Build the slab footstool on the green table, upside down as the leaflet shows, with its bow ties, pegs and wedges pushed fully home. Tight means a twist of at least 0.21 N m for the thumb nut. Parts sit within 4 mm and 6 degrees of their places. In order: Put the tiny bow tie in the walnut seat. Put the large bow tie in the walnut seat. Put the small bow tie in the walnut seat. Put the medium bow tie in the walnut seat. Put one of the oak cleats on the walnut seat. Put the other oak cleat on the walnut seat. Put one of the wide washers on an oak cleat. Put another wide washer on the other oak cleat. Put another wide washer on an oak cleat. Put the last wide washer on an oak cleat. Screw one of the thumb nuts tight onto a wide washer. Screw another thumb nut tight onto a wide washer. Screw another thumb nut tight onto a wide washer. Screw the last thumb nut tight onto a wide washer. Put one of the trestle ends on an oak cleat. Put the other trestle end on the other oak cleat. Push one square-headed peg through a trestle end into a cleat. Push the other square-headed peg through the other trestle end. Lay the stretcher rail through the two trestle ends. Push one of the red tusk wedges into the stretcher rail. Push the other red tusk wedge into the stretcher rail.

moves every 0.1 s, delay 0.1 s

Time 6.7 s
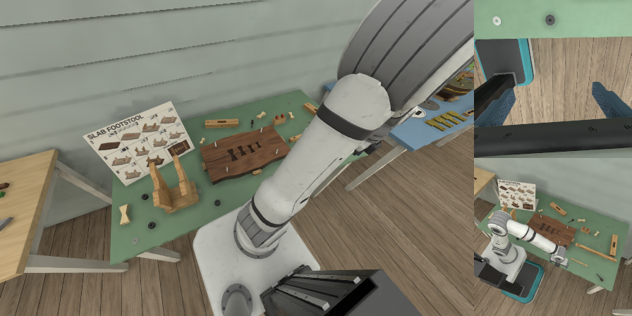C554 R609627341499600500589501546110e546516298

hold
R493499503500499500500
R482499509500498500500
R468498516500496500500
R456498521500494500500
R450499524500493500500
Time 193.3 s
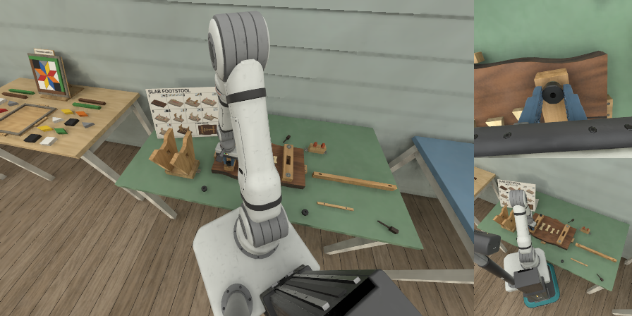C554 R491673366500600499412501547029e501528333

R500500500500557501500
R500500500500557500500
R500500500500557500500
R500500500501557500500
R500500500500557500500
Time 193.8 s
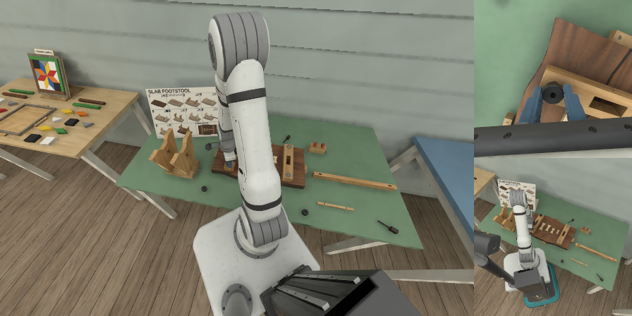C554 R490673366500600499497501600029e501528333

R500500500500557501500
R500500500501557500500
R500500500500557500500
R500500500500557500500
R500500500500557500500
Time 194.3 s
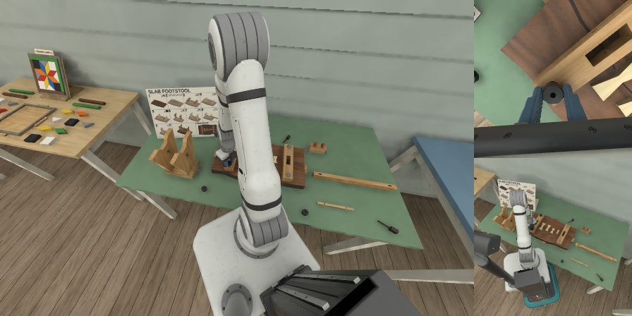C554 R491673366500600500585500552029e501528333

R500500500500557501500
R500500500501558500500
R500500500501558500500
R500500500500557501500
R500500500500557501500
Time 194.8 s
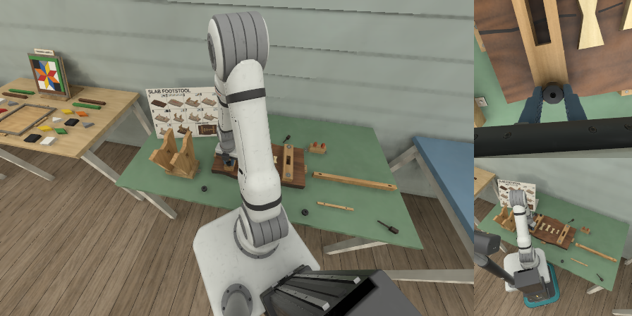C554 R491673366501600500587499451029e501528333

R500500500501557501500
R500500500501557500500
R500499500501557500500
R500499500501557501500
R500500500501557501500
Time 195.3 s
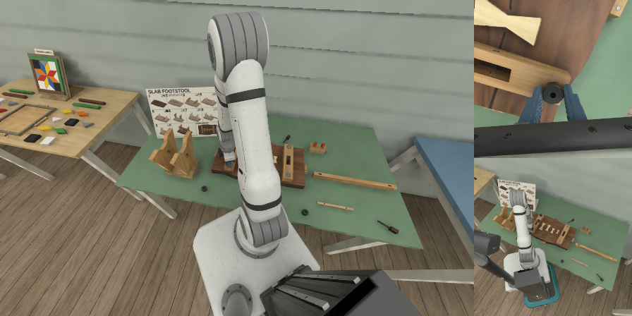C554 R491673366501600499500499400029e501528333

R500500500501557500500
R500500500500556500500
R500499500500538500500
R500499500500515500500
R500499500500503500500
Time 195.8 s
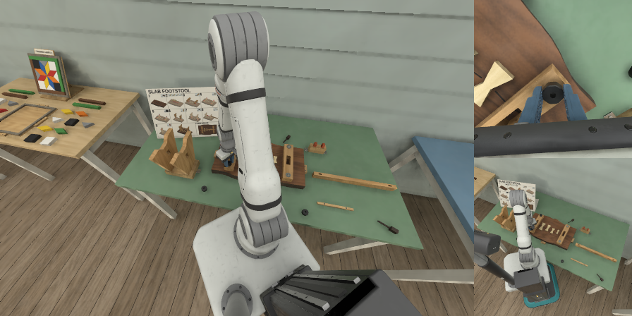C554 R491673366501600499424500435029e501528333

hold
hold
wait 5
R500499500500500500510
R500499500500500500508
hold
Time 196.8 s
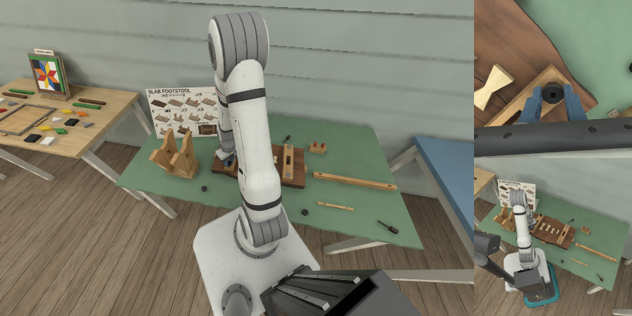C554 R491673366500600499423500436038e501528333

hold
R500500500500491500500
R500500500500470500500
R500500500500451500500
R500500500500444500500
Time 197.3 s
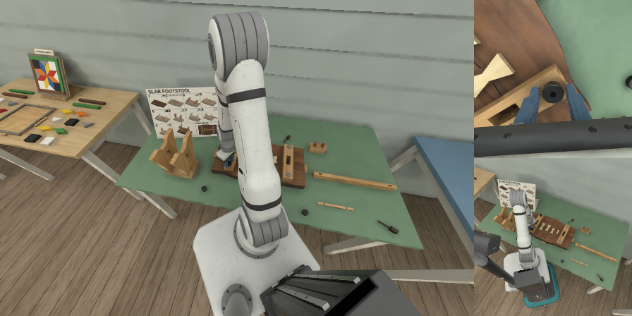C554 R491673366500600500455500411037e501528333

R500499499500443500500
R500499499500443500500
R500500500500443500500
R500500500500443500500
R500500500500443499500
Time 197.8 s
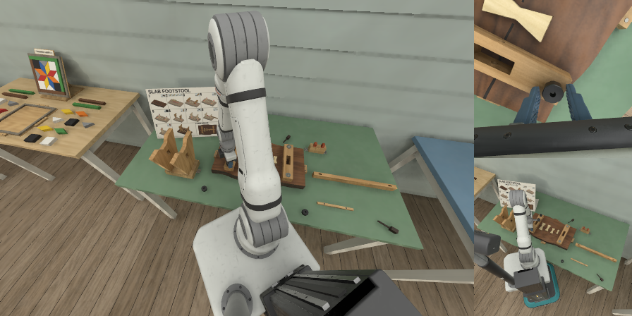C554 R490673366500600500555500417037e501528333

R500500500500443499500
R500500500500443500500
R500500500500443500500
R500500500500443500500
R500500499500443500500
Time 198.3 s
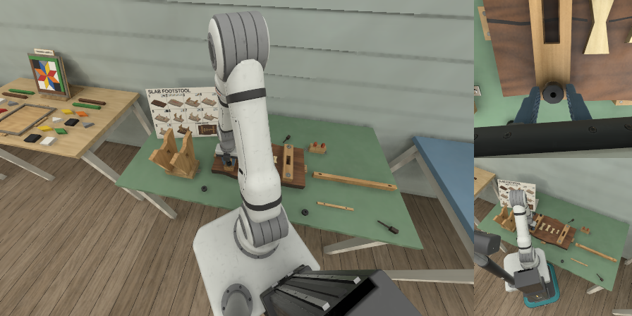C554 R490673366500600500600500507037e501528333

R500500500500443499500
R500499500500443499500
R500499500500443500500
R500500500500443500500
R501500500500443499500
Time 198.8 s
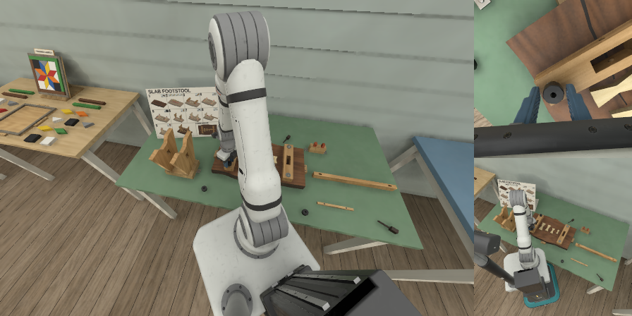C554 R490673366499600500543500590037e502528333

R500500500500443499500
R500500500500443500500
R500500500500443500500
R500500500500443500500
R500499500500443499500
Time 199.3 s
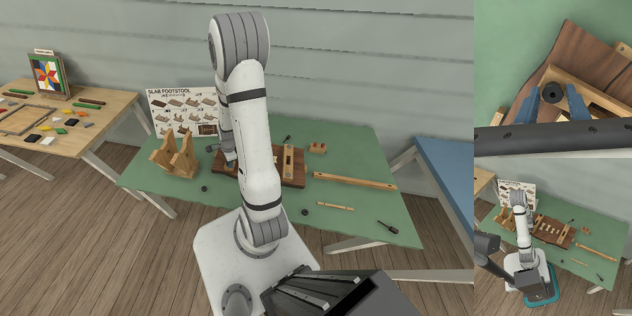C554 R490673366500600499442500582037e502528333

R500499500500443499500
R500500500500443500500
R500500500500452500463
R500500500500474500500
R500500499500492500500
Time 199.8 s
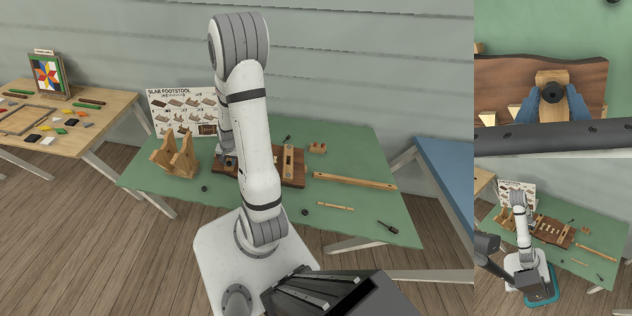C554 R490673366501600499400501509030e501528333

hold
hold
hold
R500500500500509500500
R500500500500530500500
R500500500500549501500
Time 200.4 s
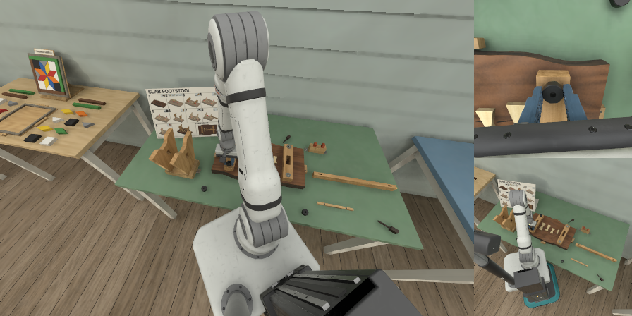C554 R491673366501600499402501519029e501528333

R500500500500556501500
R500500500500557500500
R500500500500557500500
R500500500500557500500
R500500500501557500500
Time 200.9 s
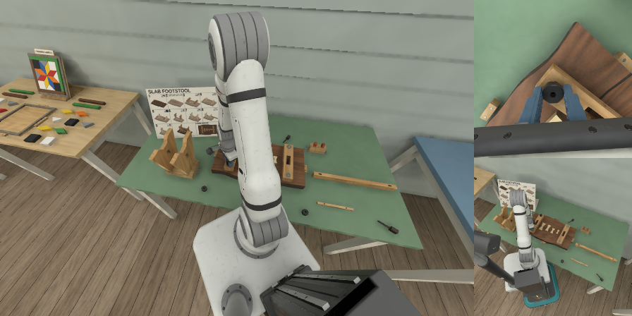C554 R491673366500600499466501594029e502528333

R500500500501557500500
R500500500500557501500
R500500500500557501500
R500500500501557500500
R500500500500557500500
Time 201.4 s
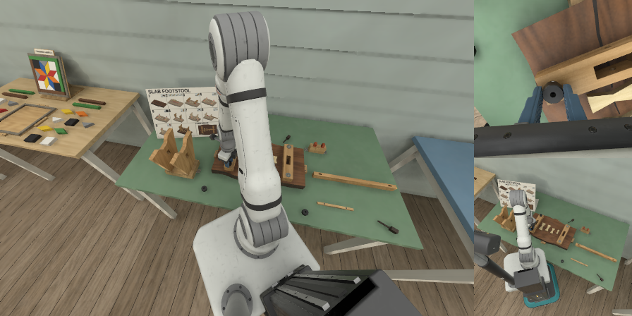C554 R491673366500600500565500576029e502528333

R500500500500558500500
R500500500500557500500
R500500500500557500500
R500500500501557500500
R500500500501557500500
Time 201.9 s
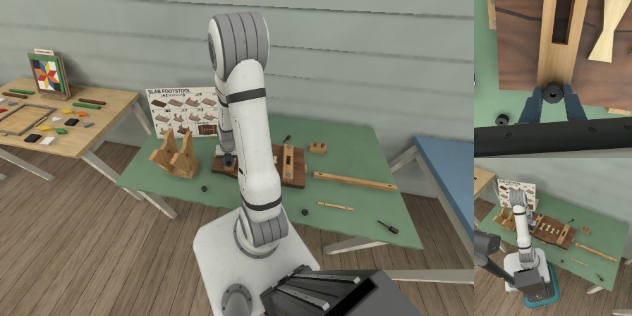C554 R491673366500600500598500481029e501528333

R500500500500557501500
R500500500500557501500
R500500500501557501500
R500500500501557500500
R500500500501558500500
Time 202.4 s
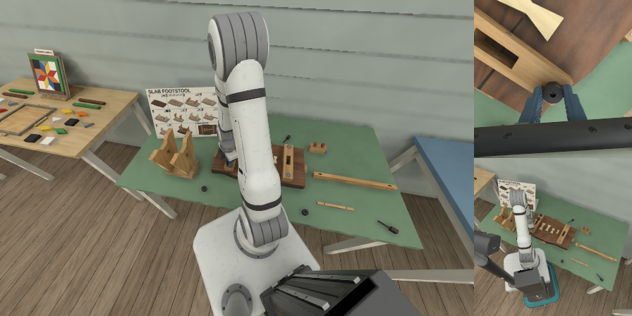C554 R491673366501600500532500405029e501528333

R500500500500558501500
R500500500501557501500
R500500500501557500500
R500500500500548500500
R500500500500526500500
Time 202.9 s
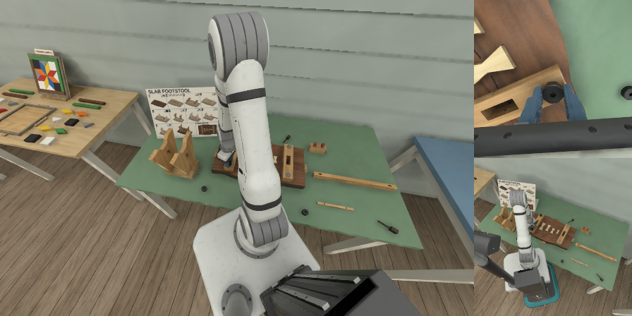C554 R491673366500600499433500425028e501528333

R500500500500508500500
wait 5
R500501500
hold
hold
R500501500500500500510
R500501500500500500509
hold
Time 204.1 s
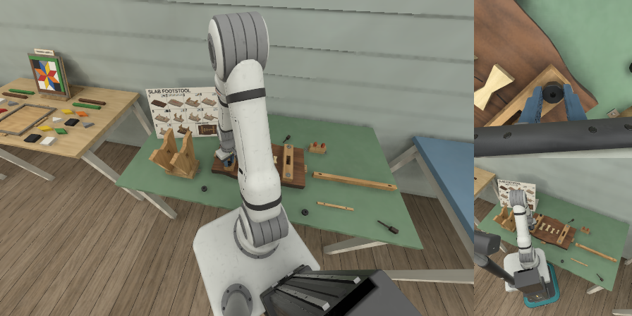C554 R491673366500600499423500436028e501528333

hold
hold
hold
R500499500500491500500
R500500500500470500500
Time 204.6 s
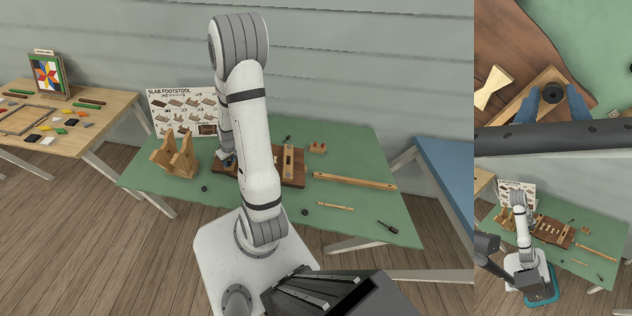C554 R491674366501600499427500432037e501528333

R500500500500451500500
R500500500500444500500
R500499500500443500500
R500500500500443500500
R500500500500443500500
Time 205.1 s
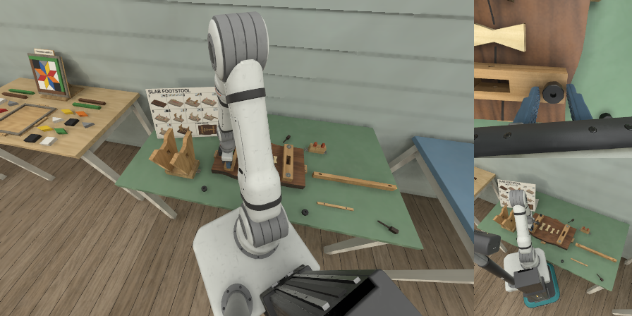C554 R490674366500600500516500401037e501528333

R500500499500443500500
R500500499500443500500
R500500500500443499500
R500500500500443499500
R500500500500443500500
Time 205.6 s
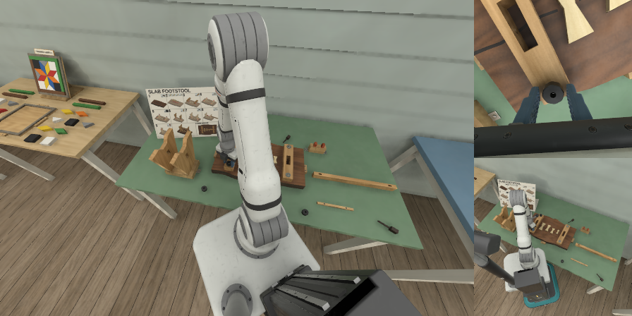C554 R490674366501600500594500466037e501528333

R500499500500443500500
R500499500500443500500
R500500500500443500500
R500500500500443499500
R500500500500443499500
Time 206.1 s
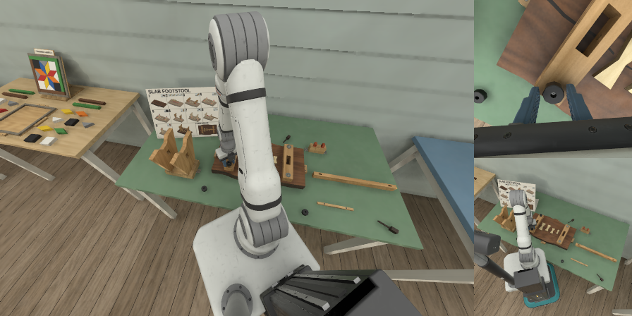C554 R490674366500600500576500565037e501528333

R500500500500443500500
R500500500500443500500
R500500500500443500500
R500500499500443499500
R501500500500443499500
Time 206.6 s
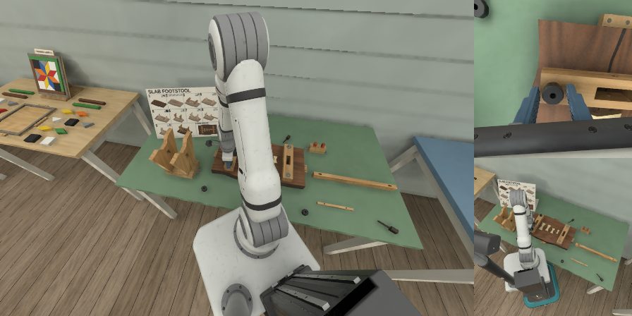C554 R490674366500600500481500598037e501528333

R500499500500443500500
R500499500500443500500
R500500500500443500500
R500500500500443500500
R500500500500452500462
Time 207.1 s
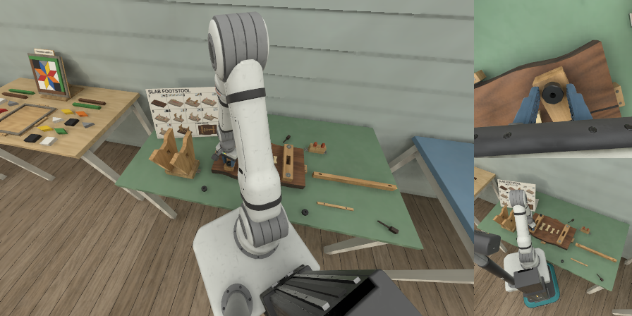C554 R490674366500600499405500531037e501528333

R500500500500474500500
R500500500500492500500
hold
R500500500500509500500
R500500500500531500500
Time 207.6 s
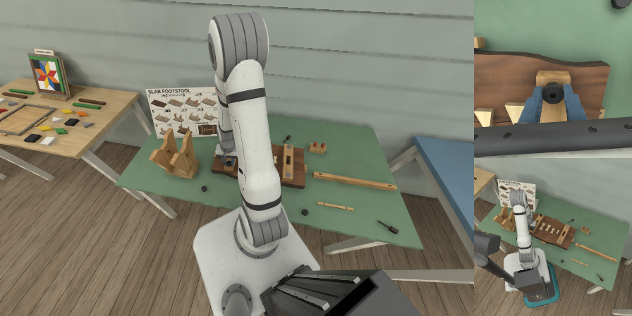C554 R491674366500600499401500513029e501528333

R500500500500549500500
R500500500500556500500
R500500500501557500500
R500500500501557500500
R500500500500557500500
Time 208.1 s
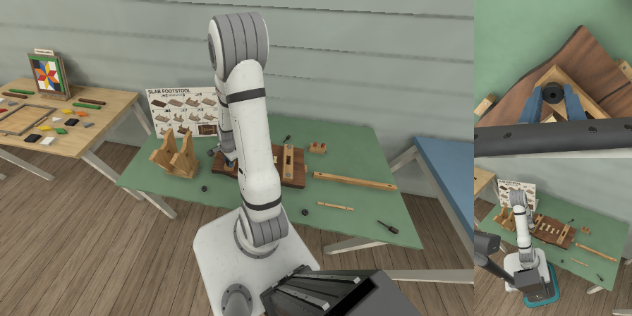C554 R490674366500600499456501590029e501528333

R500500500500557501500
R500500500501557501500
R500500500500557500500
R500500500500557500500
R500500500500557500500
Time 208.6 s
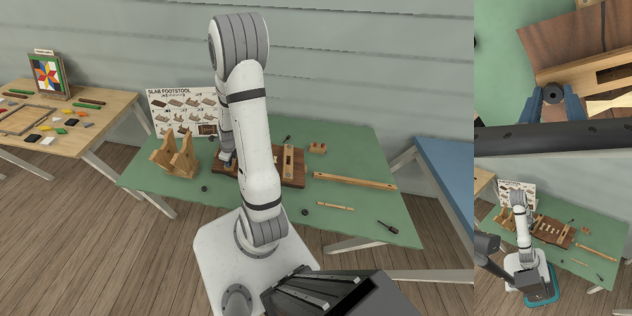C554 R490674366500600500557500582029e501528333

R500500500500557500500
R500500500500557500500
R500500500501557500500
R500500500501557500500
R500500500500557501500
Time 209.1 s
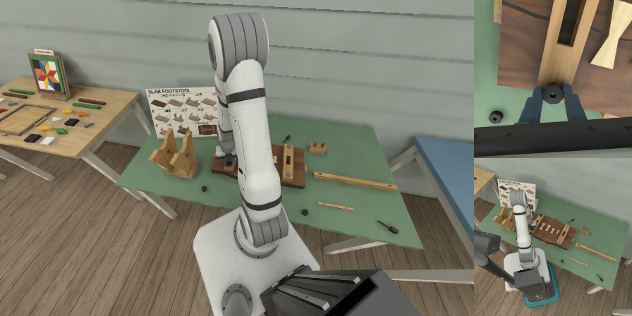C554 R491674366501600500600500491029e501528333

R500500499500557501500
R500500499500557501500
R499500500500558501500
R499500500501558500500
R499500500501557500500
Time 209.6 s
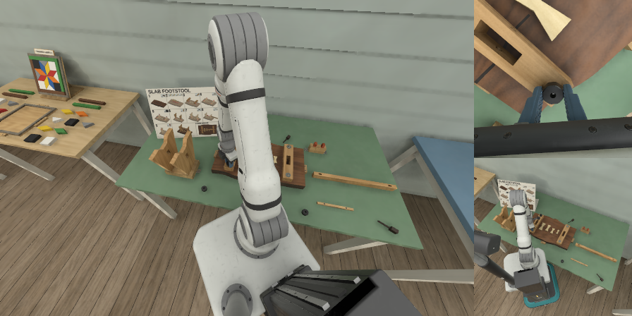C554 R491674366501600500541499409029e501528333

R499500500501557501500
R499500500501557501500
R499500500501557501500
R499500500501557501500
R499500500501549500500
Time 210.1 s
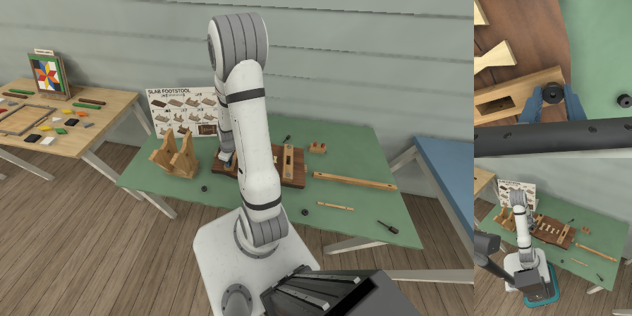C554 R491674366501600499441500419029e501528333

R499500500501527500500
hold
R499500500500501500500
hold
hold
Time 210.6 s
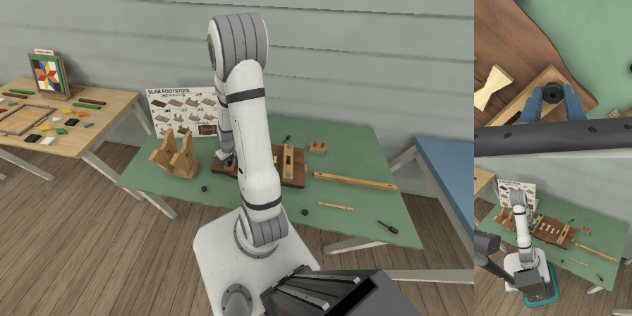C554 R490674366501600499423500436029e501528333

R499500500500499500510
R499500500500499500508
hold
hold
R501500500500491500500
R501500500500469500500
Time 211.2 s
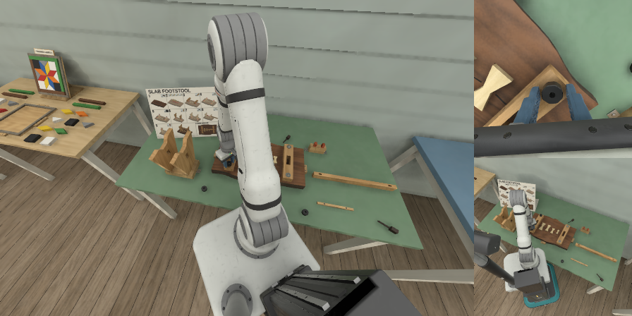C554 R490674366501600499425500434037e501528334

R500499500500450500500
R500499500500442500500
R500500500500441500500
R500500500500441500500
R500500500500441499500
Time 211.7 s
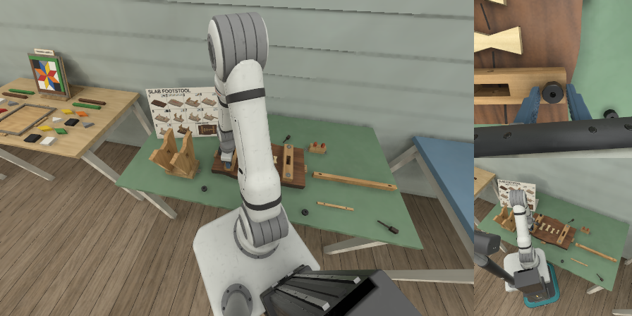C554 R490674366500600500509500400037e501528333

R500500500500441499500
R500500500500441500500
R500500500500442500500
R500499500500442500500
R500499500500441500500
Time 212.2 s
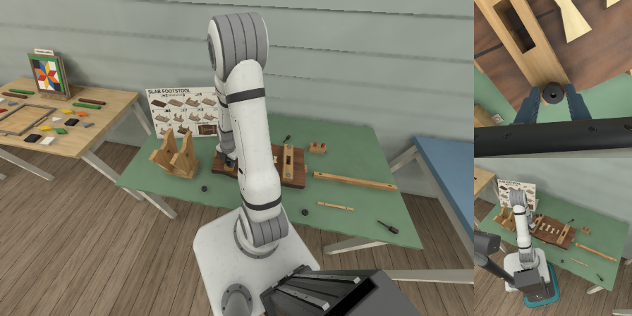C554 R490674366500600501592500461037e501528333

R500500500500441499500
R500500500500441499500
R500500500500441500500
R500500500500441500500
R500500499500441499500
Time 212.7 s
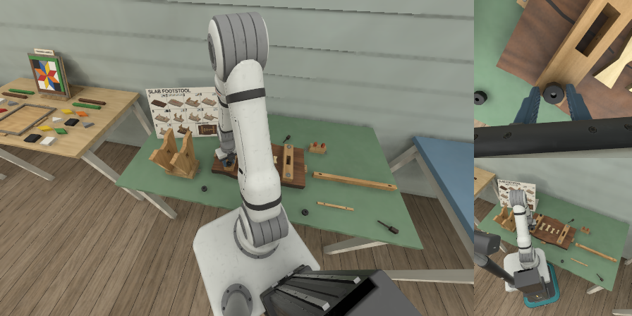C554 R490674366499600500577500564037e501528333

R500500500500441499500
R500500500500450500463
R501500500500473500500
R500500500500492500500
hold
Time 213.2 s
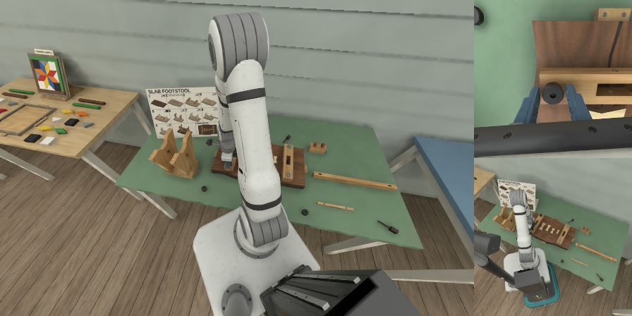C554 R490674366500600500509500600030e501528334

hold
hold
R500499500500509500500
R500500500500531500500
R500500500500550500500
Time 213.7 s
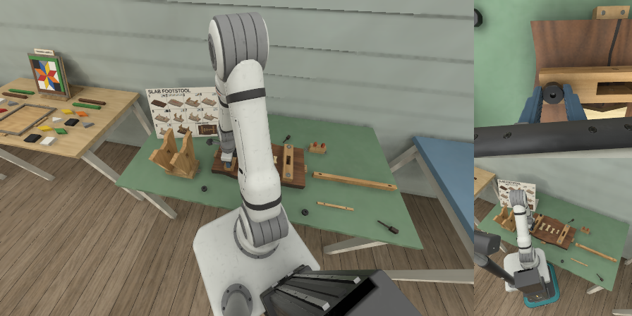C554 R491674366500600500528500596029e501528333

R500500500500557500500
R500500500500558500500
R500500500500558501500
R500500500500558501500
R500500500500558501500
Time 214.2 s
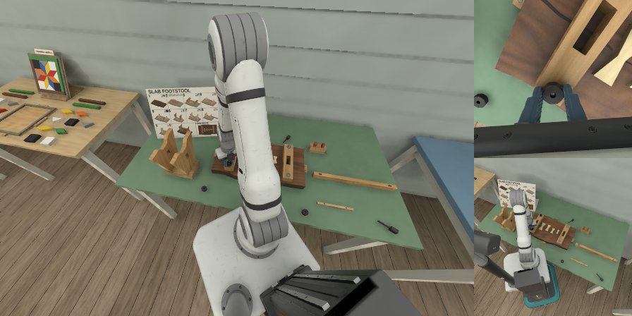C554 R491674366500600500598500522029e501528334

R500500500500558501500
R500500500500558501500
R500500500500558501500
R500500500500558501500
R500500500501558501500
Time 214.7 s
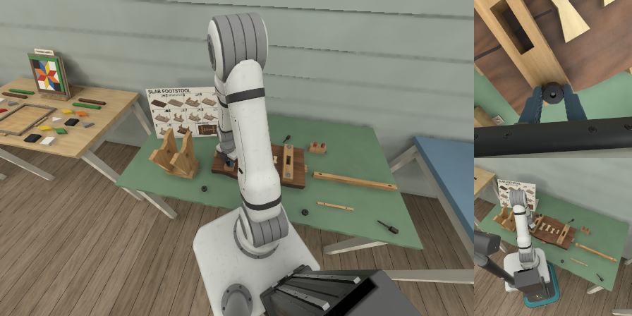C554 R491674366501600500566499425029e501528334

R500500500501558501500
R500500500501558501500
R500500500501558500500
R500500500500549500500
R499500500500528500500
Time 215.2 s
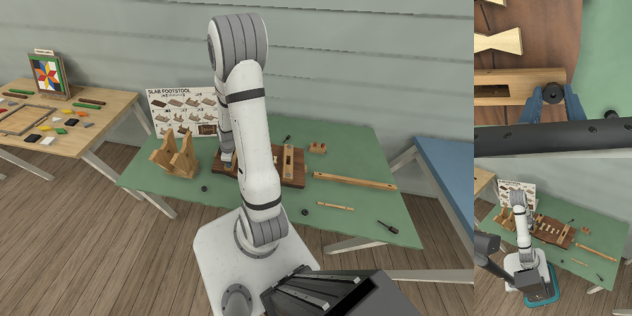C554 R491674366501600500471500404028e501528334

hold
hold
R500499500500501500518
hold
hold
hold
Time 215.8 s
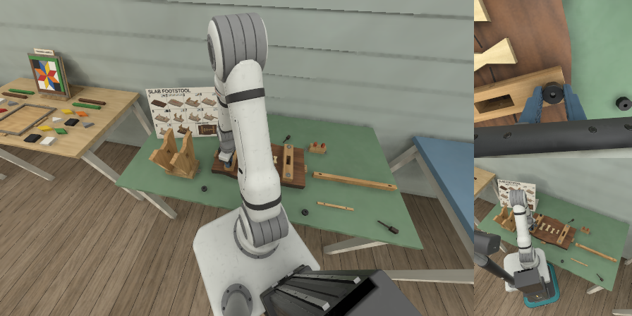C554 R491674366501600500463500407036e501528334

hold
hold
hold
R500489500
R500475500
R500467499
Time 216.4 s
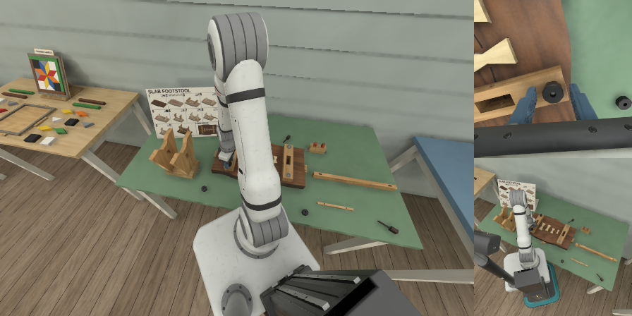C554 R491671366501600500462500407046e503525329

R500467499
R500478500
R500491500
R500499500500500500500
hold
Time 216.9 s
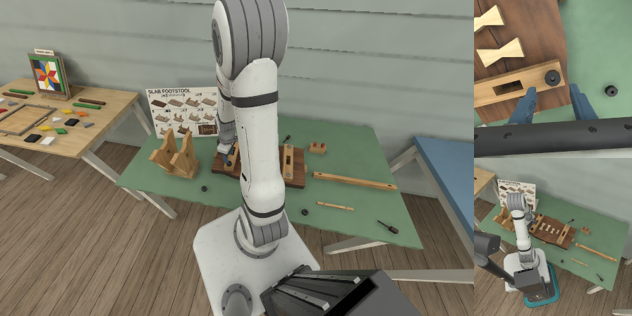C554 R490660366501600500463500407046e505521321

hold
B497500497
B492500491
B485500482
B478500471
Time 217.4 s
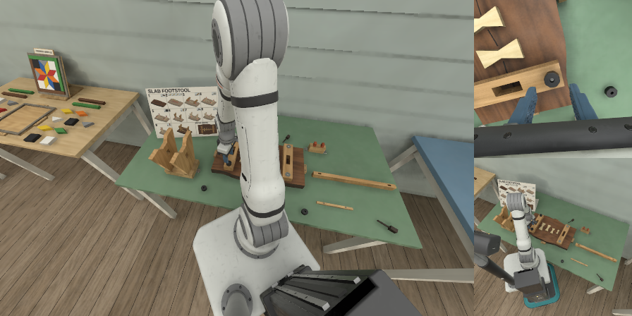C554 R491660366501600500463500407046e506521319

R501499499 B471500461
R501500500 B464501451
R501500500 B459501441
B454501433
B450502424
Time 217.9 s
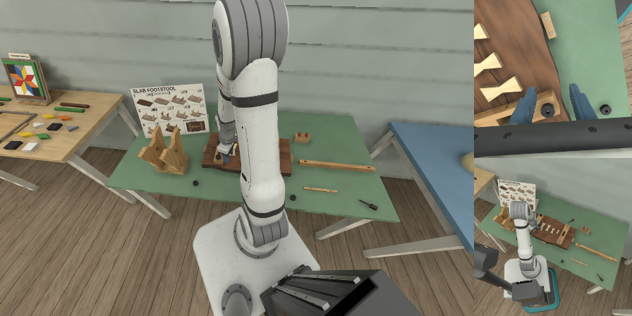C554 R491660366501600500463500407046e507521319

R501500500 B446503415
B444503410
B442503405
B441505398
B441506396
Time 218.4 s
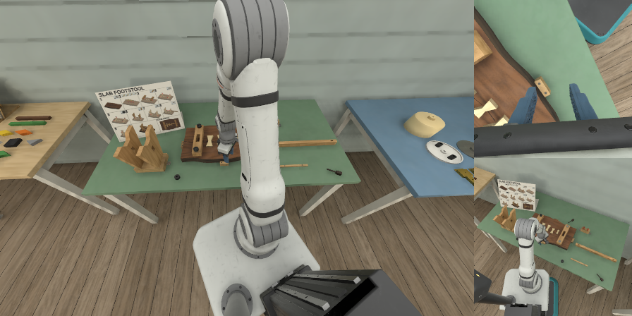C554 R491660366501600500463500407046e508521318

B442506398
B443508400
B445509405
B450507414
B455507422
